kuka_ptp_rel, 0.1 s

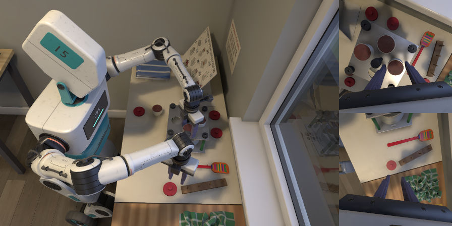R joints 127 17 -125 77 -50 80 145, 520 -121 193, 0 0 -100, 98 -17 0, 40. L joints 110 29 -103 85 106 -89 99, 514 154 152, 3 3 -100, 71 -71 0, 67. Torso joints 254. Base. Camera 558 -571 1172, -12 61 -78, 97 25 5

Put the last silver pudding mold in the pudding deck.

L: PTP_REL {A1 0.51, A2 -0.04, A3 0.39, A4 -0.25, A5 0.38, A6 -0.73, A7 -0.12}
